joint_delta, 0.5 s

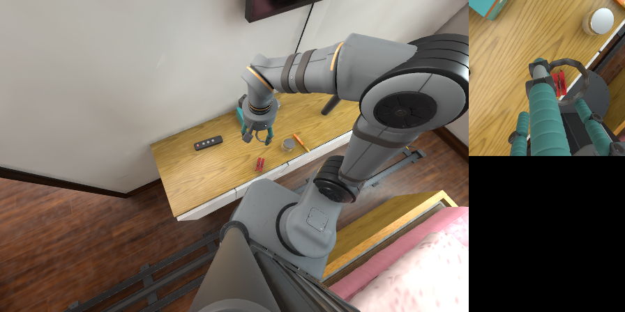R joints 5 -85 10 114 -26 68 19, 296 261 743, 10 -6 -99, 72 -69 12, 79. Torso joints 486. Base. Camera -11 196 1294, 32 18 -93, 49 -87 0

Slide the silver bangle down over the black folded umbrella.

R548614451431396631241496 B500500500
